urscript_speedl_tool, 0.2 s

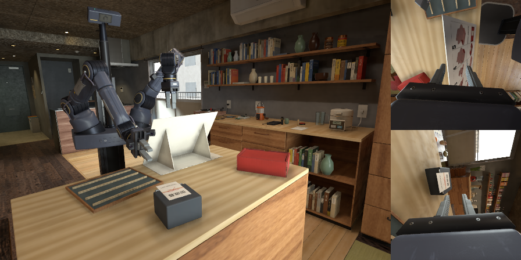R -179 238 778, 58 27 -77, 14 -96 -23, 30. L -125 88 1101, 1 100 1, -53 0 85, 50. Base. Camera 1206, 0 19 98, 100 2 0

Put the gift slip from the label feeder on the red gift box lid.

speedl(in_tool([0.046, -0.152, 0.189, -0.03, 0.05, -0.01]), a=5) # right
rq_move(186) # right
speedl(in_tool([-0.002, 0.000, 0.000, 0.00, 0.00, 0.00]), a=5) # left
rq_move(139) # left
set_base([0.000, 0.000, 0.00])
